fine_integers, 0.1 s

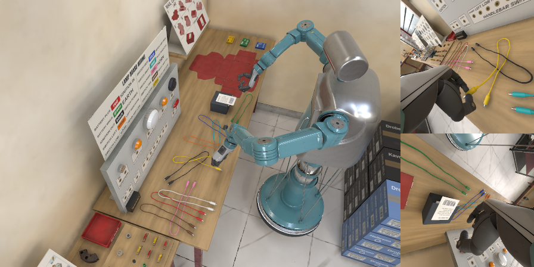R 534 -193 207, 92 7 -39, -32 69 -64, 13, tips 17 27 107, 18 67 108, 6 44 75. L 489 302 82, -6 -9 -99, -52 -85 11, 0, tips 18 -35 106, 18 -56 108, 7 -44 65. Base. Camera 316 1131 1329, 20 -61 -77, -95 -32 0
53436,-19252,20709,-8196,18177,-4525,1291,1726,2722,10678,1775,6666,10812,611,4359,7457,48904,30159,8232,29259,-8232,-453,8,1788,-3490,10620,1847,-5629,10820,655,-4366,6475,0,0,0

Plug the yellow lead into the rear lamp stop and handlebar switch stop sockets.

52428,-15178,20837,-8199,18171,-4518,1308,1724,2705,10685,1772,6681,10819,611,4361,7469,49052,27924,10177,27498,-13334,-573,0,1815,-4144,10363,1966,-4937,10439,654,-4468,6297,-24,16,-4
